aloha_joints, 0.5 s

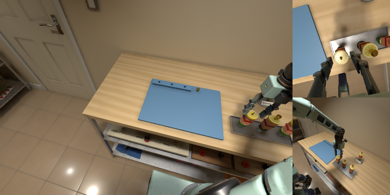R joints 54 28 35 106 -20 52 -11, 451 -206 138, 0 0 -100, 3 -100 0, 58. Torso joints 389. Base. Camera -7 156 659, 60 18 -78, 28 -96 0
[0.939, 0.488, 0.611, 1.853, -0.352, 0.906, -0.189, 0.42, 0.389, 0.000, 0.000, 0.000]

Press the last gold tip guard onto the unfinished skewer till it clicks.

[0.771, 0.523, 0.625, 1.742, -0.360, 0.991, -0.035, 0.42, 0.389, 0.000, 0.000, 0.000]
